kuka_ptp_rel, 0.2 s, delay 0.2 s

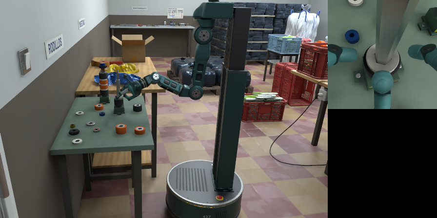R joints -4 -2 118 34 -50 101, 553 61 85, 76 -9 -64, -37 -87 -31, 62, tips 0 -46 146, 43 25 152, 19 -11 99. Torso joints 599. Base. Camera 214 1639 636, 5 -93 -36, -100 -6 2

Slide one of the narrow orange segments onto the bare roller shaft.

PTP_REL {A1 -1.82, A2 -2.77, A3 5.53, A4 -2.60, A5 -2.11, A6 3.14}
GRIP(62.7)
